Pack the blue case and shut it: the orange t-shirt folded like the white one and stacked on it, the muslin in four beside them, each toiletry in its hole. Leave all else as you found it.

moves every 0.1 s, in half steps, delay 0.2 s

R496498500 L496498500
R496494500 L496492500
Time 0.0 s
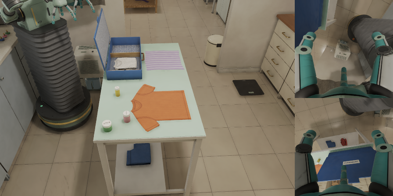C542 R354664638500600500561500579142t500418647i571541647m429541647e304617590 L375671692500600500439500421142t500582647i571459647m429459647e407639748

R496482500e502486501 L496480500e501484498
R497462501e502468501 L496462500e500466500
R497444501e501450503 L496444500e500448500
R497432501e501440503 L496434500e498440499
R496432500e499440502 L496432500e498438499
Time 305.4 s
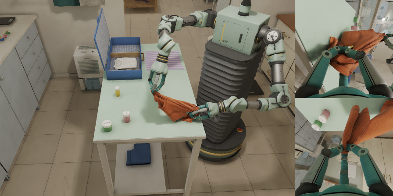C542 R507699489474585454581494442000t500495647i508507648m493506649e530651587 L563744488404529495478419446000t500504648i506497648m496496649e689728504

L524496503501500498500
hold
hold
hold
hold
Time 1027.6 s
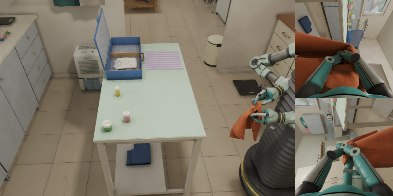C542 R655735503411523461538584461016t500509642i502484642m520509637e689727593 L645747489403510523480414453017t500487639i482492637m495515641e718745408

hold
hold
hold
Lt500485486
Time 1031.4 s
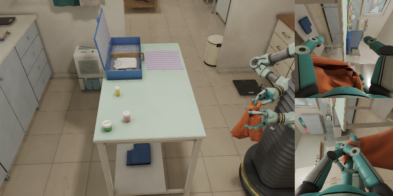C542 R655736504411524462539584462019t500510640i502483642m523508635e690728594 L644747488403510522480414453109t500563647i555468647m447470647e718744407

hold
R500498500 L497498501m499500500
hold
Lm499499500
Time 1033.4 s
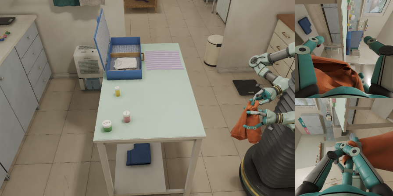C542 R651736504411524462539584462020t500511640i502483641m524507634e688726594 L642747488403510522480414453110t500563647i555468647m446468646e716744407

R468480499501498498500 L499496494500504500500
R459472498 L500498493500504500500
R450464497501498498500 L498498492500506500500
R444458498501498498500i465498470 L499496490
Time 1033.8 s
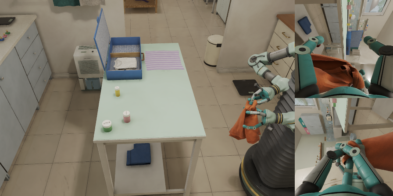C542 R648734504411524461539584462019t500511640i501483641m524508634e685723594 L641747488403510523480414454110t500563647i555468647m446469646e716743406

R440452498503498499500 L500496488500504500500m500500501
R438450497t500515486 L500496488500504500500
R438446497501498498500 L500496488500504500500
R440444498501498498500e459434505 L500494486500506500500m501500500
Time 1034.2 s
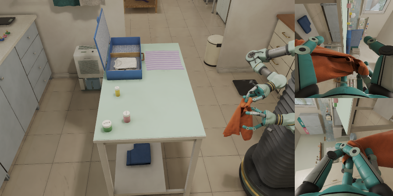C542 R639729503412525461541584463020t500511640i502482641m524507634e679716595 L640747486404510526478414454111t500563647i555468647m445469647e715741403

R443444497501496498500 L498494485
R448442496 L496492483500508500500
R453442496 L496492483500512500500
R457440497500498500500 L496488481500516500500
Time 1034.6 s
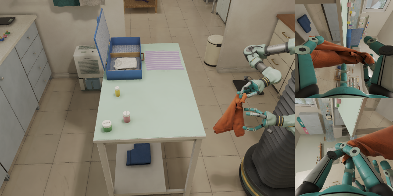C542 R629720503412526460542584464020t500511640i501483641m524507634e673706596 L640746484405511528477414455110t500563647i555468647m446469647e715739400

R460436496 L494484480500518500500
R462432497500496500500 L490478478502520501500
R464430497 L490474475500520500500
R464430497 L489470472500518500500
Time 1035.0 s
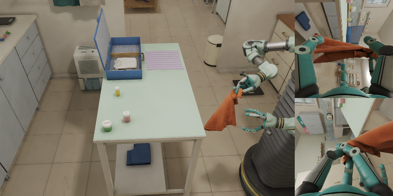C542 R621711502413527459542584465020t500511640i501482641m524507634e669697596 L639745481407511535474414457110t500563647i555468647m446469647e713734393

R467428496500498500500 L489468472500518500500
R469426497499498502500 L487468471500518500500
R472426496e483438504 L486466473499516502500
R473428497499498502500 L486464473499516502500
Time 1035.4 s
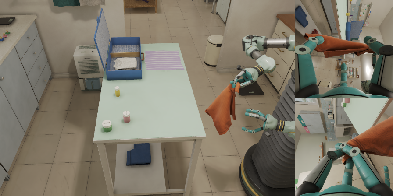C542 R614700502414527457543584466020t500511640i502482641m524507634e665688597 L637741477411511545469414459110t500563647i555468647m446469647e711726385

R474428496 L486464473500516500500
R476430497500498500500 L486464473500514500500
R476432497500498500500 L486466473500514500500
R480436497 L487468475500512500500
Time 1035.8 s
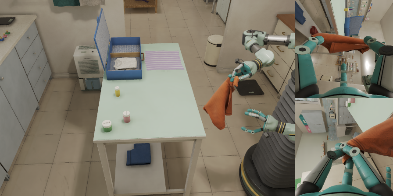C542 R609689501414526456543584466020t500511640i501482641m524507634e663679597 L635736473416510553466414463110t500563647i555468647m446469647e709718378

R480438497499498502500 L489468476500512500500
R483442497 L489470479500510500500
R484446499 L491472480500510500500
R490460501500498500500 L492480486
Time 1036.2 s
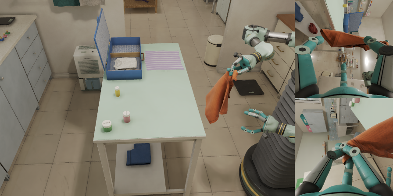C542 R605679500414526455543584466021t500511639i501482641m524507634e662671596 L632731469420510559463414465110t500563647i555468647m446469647e709710372

L498488492
hold
hold
hold
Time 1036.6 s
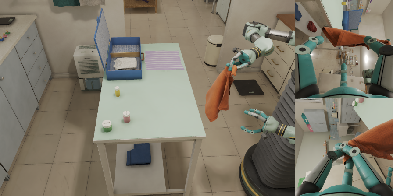C542 R603672500415526455543584466021t500512639i501482641m524507634e661666596 L631728466422510562462414467110t500563647i555468647m446469647e710706370

hold
hold
hold
R502500501 L501498503
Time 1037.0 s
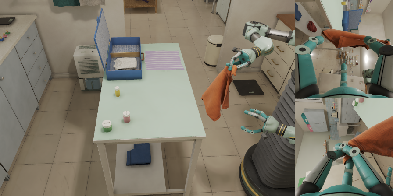C542 R603672500415526454543584466021t500511640i501482640m524507634e661665596 L631727466422510562462414467110t500563647i555468647m446469647e710706369

R502502501 L500498504
hold
R502502501t500514487 L501498503
hold
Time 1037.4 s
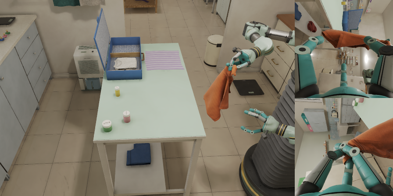C542 R603672500415526454543584466021t500512639i501482640m525507634e661666596 L631727466422510562462414467110t500563647i555468647m446469647e710706370

L502498501
hold
hold
hold
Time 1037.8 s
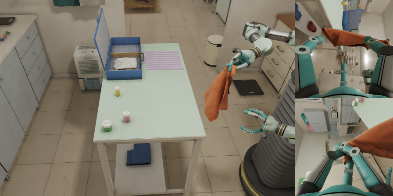C542 R603673500415526454543584466021t500512639i501482640m525507634e661666596 L631728467422510562462414467110t500563647i555468647m446469647e709706370

hold
hold
hold
Rm507475482
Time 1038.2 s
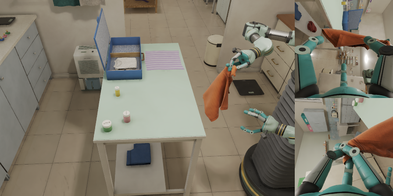C542 R603673500415526454543584466021t500511640i501482640m525507633e661666596 L631728467422510562462414467110t500563647i555468647m446469647e709706370

hold
hold
hold
hold
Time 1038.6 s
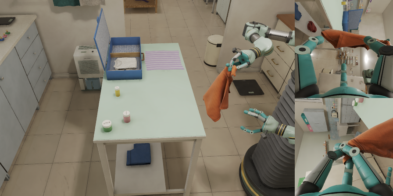C542 R603673500415526454543584466022t500512639i501481640m525507633e661666596 L631728467422510562462414467110t500563647i555468647m446469647e709706370

hold
hold
hold
hold
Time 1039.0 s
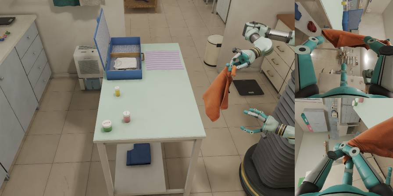C542 R603673500415526454543584466022t500512639i501482640m525507633e661666596 L631728467422510562462414467110t500563647i555468647m446469647e709706370

hold
hold
hold
hold
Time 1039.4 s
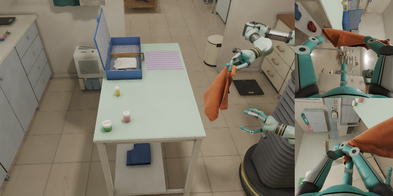C542 R603673500415526454543584466022t500512639i501481640m525507633e661666596 L631728467422510562462414467110t500563647i555468647m446469647e709706370

hold
hold
hold
hold
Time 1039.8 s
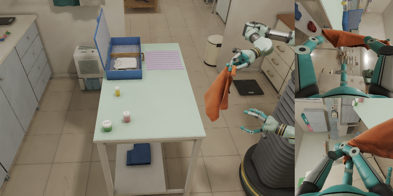C542 R603673500415526454543584466022t500512639i501481640m525507633e661666596 L631728467422510562462414467110t500563647i555468647m446469647e709706370

hold
hold
hold
Ri466500472
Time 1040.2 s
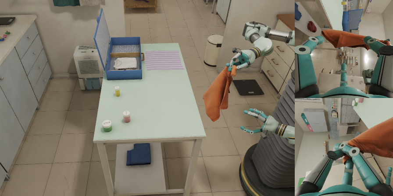C542 R603673500415526454543584466022t500512639i500481640m525507633e661666596 L631728467422510562462414467110t500563647i555468647m446469647e709706370

hold
Rt500512489i468501475m504476486
R503494502t500509492i471503480m501478490
R503492502t500507495i474504484m499480494
Rt500505496i475505486m497481496
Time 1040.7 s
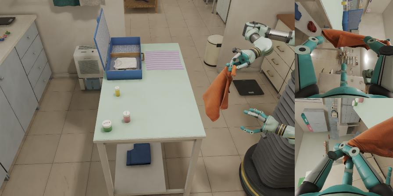C542 R603673500415526454543584466023t500513639i500481640m525506633e661666596 L631728467422510562462414467110t500563647i555468647m446469647e709706370

Rt500504496i476506487m496481496
Rt500504496i477506488m495482497
Rt500503497i478507489m495482498
Rm494482499
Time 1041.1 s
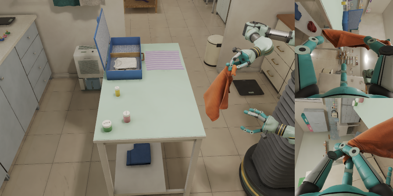C542 R603672500415526454543584466022t500512639i501481640m525507633e661666596 L631728467422510562462414467110t500563647i555468647m446469647e709706370

Rt500503498i478507490m494483499
Ri479507490
Rt500503498m493483499
hold
R502494501 L502496501t500494500i495503500m504502500
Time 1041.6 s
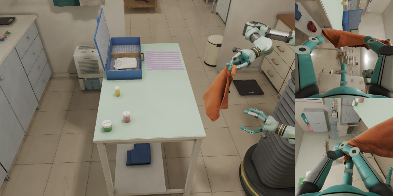C542 R603672500415526454543584466021t500511640i501481641m525507633e661666596 L631728467422510562462414467110t500563647i555468647m446469647e709706370

R503484499500502500500m493483500 L502490504500498500500t500488500i490506500m509506500
R503470499500506500500i480508491 L500484507500496500500i490506500m509506500
R500456500500508500500 L498478511500492500500t500493500i490506500m509506500
R498448499500508500500 L497476512500490500500t500496500i490505500m510505500
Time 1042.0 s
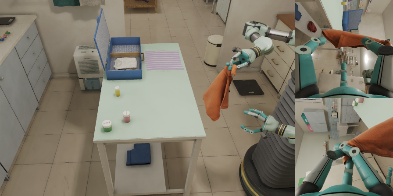C542 R603671500415526455543584466021t500511640i501481640m525507633e661665596 L631727467422510562462414466095t500555647i548472647m452472647e709706370

R496442500500510500500 L495472516500490500500t500496500i496502500m504502500
R494438499500510500500 L494470517499490502500t500495500i496502500m504502500
R490436501500512500500 L492470521499488502500t500496500m503502500
R487436499500512500500 L490470524500486500500t500495500e460502527
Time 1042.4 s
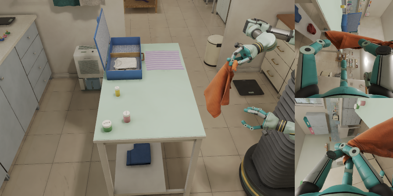C542 R602663500413526459542584464021t500511640i501481641m525507633e660660594 L629723469419510558464414464078t500549647i540477647m460477647e706706371

R484438499499514502500 L486470527500486500500t500495499i493504499m507504498
R481442500499514502500 L482468529500486500500t500499500i499501500m500500499
R478450498500514500500 L480468532500484500500t500499500m499499500
R475458499500514500500 L477470533500484500500t500501500
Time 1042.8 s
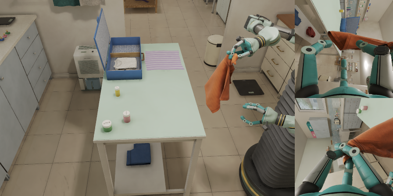C542 R599653500410526465539584461021t500511640i501481641m525507633e659652590 L627719472415510552466414462066t500543646i535480646m465480646e701706375

R472466496500516500500 L475472536500482500500
R466472498502518501500 L472472537500482500500i501499500
R460476496500518500500 L470474540500482500500
R454478498500518500500 L466474540500482500500
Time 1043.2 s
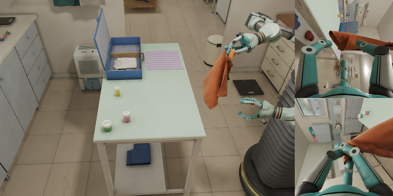C542 R594647500407526473535584458021t500511640i501481641m525507633e658647585 L623715477411510544470414459070t500543646i537479647m463478647e694709382

R450480497499518502500t500503497 L462478542500482500500
R447484498499518502500 L461478544500484500500
R446486497502516501500 L459480543500484500500
R446488497500514500500 L462482542500486500500
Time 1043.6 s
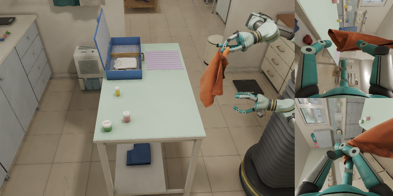C542 R586644499405526482531584455021t500511640i501481640m525507633e656644578 L617711483407510535474414456070t500543646i537478647m463478647e686713393

R447490495500512500500 L461484539500486500500
R451492495499512502500 L465486537500488500500
R455496496500510500500 L467488534500488500500
R463496498500510500500 L473490528
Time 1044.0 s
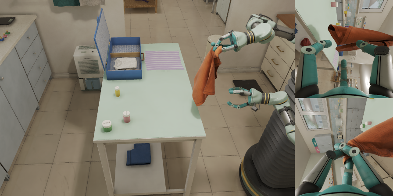C542 R577643499404526490527584452021t500511640i501481640m525507633e654644571 L610709490404510527478414454070t500543646i537478647m463478647e680715405

R478496498 L484492518500494500500
hold
hold
hold
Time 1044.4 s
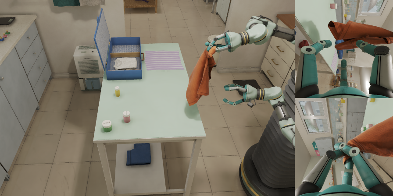C542 R570643499404526495525584451021t500511640i501481640m525507633e653644565 L605707494403510523480414453070t500543646i537478647m463478647e676716413

hold
hold
hold
hold
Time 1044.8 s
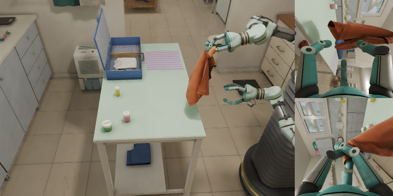C542 R570642499404526495525584451021t500511640i501481640m525507633e653644565 L605707494403510522480414453070t500543646i537478647m463478647e676716414

hold
hold
hold
hold
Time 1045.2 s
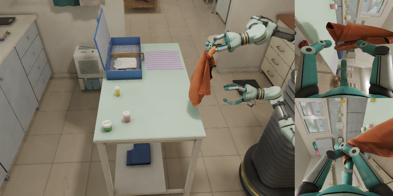C542 R570642499404526495525584451021t500511640i501481640m525507633e653644565 L605707494403510522480414453070t500543646i537478647m463478647e676716414

hold
hold
hold
hold
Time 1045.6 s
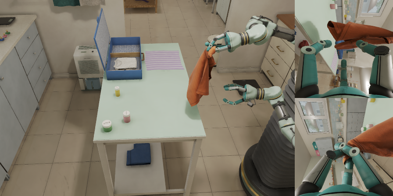C542 R570642499404526495525584451021t500511640i501481640m525507633e653644565 L605707494403510522480414453070t500543646i537478647m463478647e676716414

hold
hold
hold
hold
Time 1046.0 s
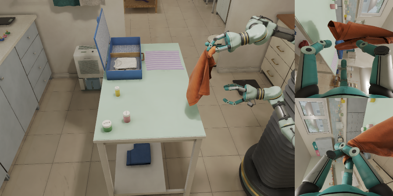C542 R570642499404526495525584451021t500511640i501481640m525507633e653644565 L605707494403510522480414453070t500543646i537478647m463478647e676716414

hold
hold
hold
hold
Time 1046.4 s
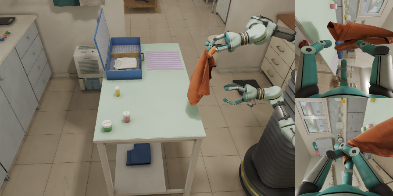C542 R570642499404526495525584451021t500511640i501481640m525507633e653644565 L605707494403510522480414453070t500543646i537478647m463478647e676716414

hold
hold
hold
hold
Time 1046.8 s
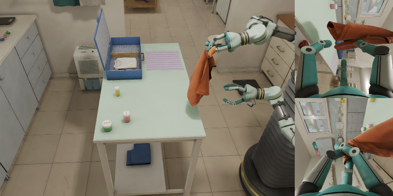C542 R570642499404526495525584451021t500511640i501481640m525507633e653644565 L605707494403510522480414453070t500543646i537478647m463478647e676716414

hold
hold
hold
hold
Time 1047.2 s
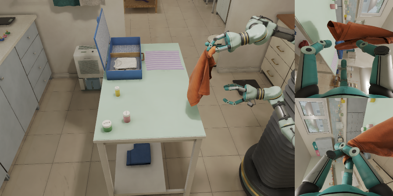C542 R570642499404526495525584451021t500511640i501481640m525507633e653644565 L605707494403510522480414453070t500543646i537478647m463478647e676716414

hold
hold
hold
hold
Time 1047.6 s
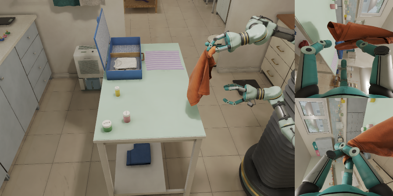C542 R570642499404526495525584451021t500511640i501481640m525507633e653644565 L605707494403510522480414453070t500543646i537478647m463478647e676716414

hold
hold
hold
hold
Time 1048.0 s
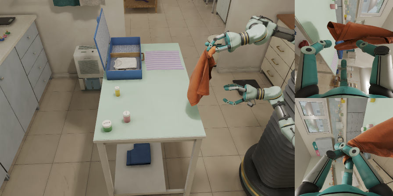C542 R570642499404526495525584451021t500511640i501481640m525507633e653644565 L605707494403510522480414453070t500543646i537478647m463478647e676716414

hold
hold
hold
hold
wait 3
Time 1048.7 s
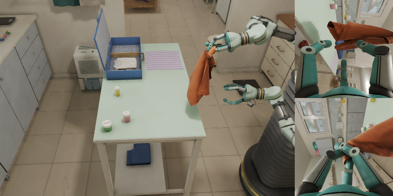C542 R570642499404526495525584451021t500511640i501481640m525507633e653644565 L605707494403510522480414453070t500543646i537478647m463478647e676716414

L499500513
L493504526499498502500
L488510542499496502500e483502546
L484512552500494500500
L482514559500494500500
L481514561500494500500
